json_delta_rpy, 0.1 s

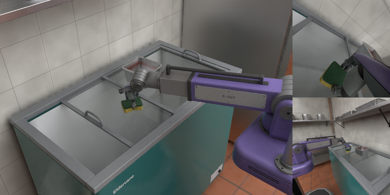R 706 150 889, 0 0 -100, 90 -44 0, 48, tips 16 14 122, 21 76 123, 4 76 123, -13 71 120, -28 71 108. Camera -172 977 1779, 56 -59 -58, -74 -67 -3

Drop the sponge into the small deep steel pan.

{"arm": {"position": {"x": 2.3, "y": 6.6, "z": -2.7}, "rotation": {"roll": 0.3, "pitch": -0.3, "yaw": 1.5}, "grip": 0.35}}
